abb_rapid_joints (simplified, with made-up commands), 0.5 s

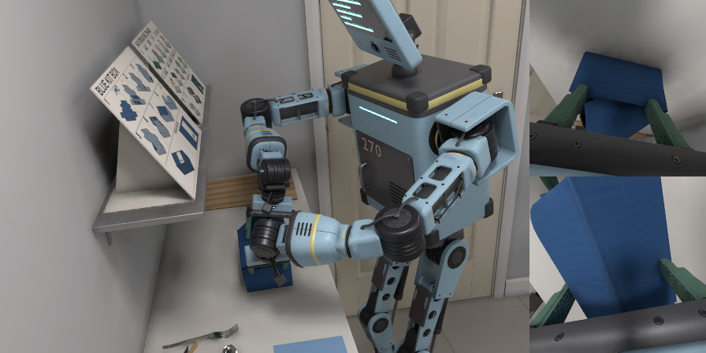R joints 96 22 -101 102 75 -82 16, 439 -71 977, 18 -8 -98, 90 -38 20, 110. L joints 80 24 -84 72 -72 68 -68, 493 39 953, -18 -55 -82, 95 -31 0, 80. Torso joints 516. Base. Camera 881 1090 1759, -33 -84 -43, -91 41 -11
T_ROB_R: MoveAbsJ [95.8,21.7,-100.9,102.0,74.7,-81.9,15.5], v10, fine, tool0;
T_ROB_R: g_MoveTo 110.0;
T_ROB_L: MoveAbsJ [79.9,24.0,-84.3,72.1,-72.1,67.8,-68.4], v10, fine, tool0;
T_ROB_L: g_MoveTo 79.7;
Set_torso [516.3];
Set_base [0.0,0.0,0.0];

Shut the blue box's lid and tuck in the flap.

T_ROB_R: MoveAbsJ [95.8,21.8,-100.7,101.6,74.8,-81.9,15.8], v10, fine, tool0;
T_ROB_R: g_MoveTo 70.0;
T_ROB_L: MoveAbsJ [79.5,23.8,-85.1,72.2,-73.5,67.0,-68.6], v30, fine, tool0;
T_ROB_L: g_MoveTo 80.0;
Set_base [-0.1,0.0,0.0];
